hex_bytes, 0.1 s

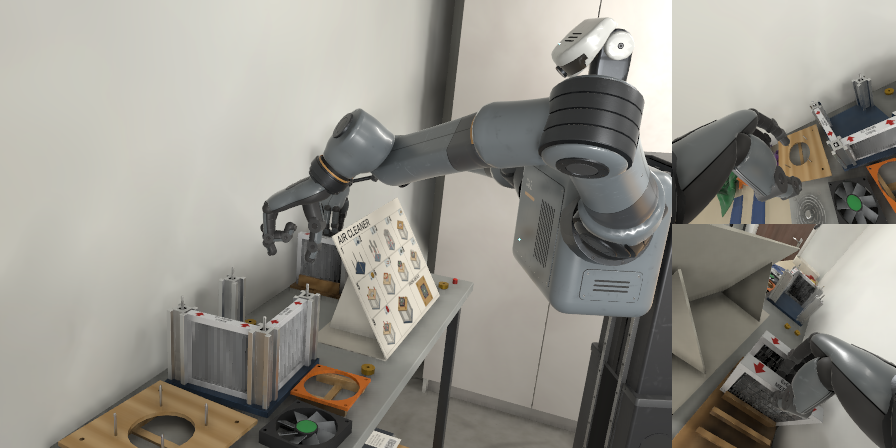R 30 541 1697, 0 100 0, -42 0 -91, 17, tips 17 27 124, 25 59 125, 6 60 124, -14 58 122. L -54 343 965, 0 100 1, 98 0 -20, 31, tips 17 -13 124, 26 -79 125, 6 -43 74, -13 -40 67. Base. Camera 697, 2 29 96, 100 -6 0

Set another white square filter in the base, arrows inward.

800800800800800800FDE8008008008008008008007F37F88007F27FD800800800800800800ACB800800800800800800800800800800800800800800800
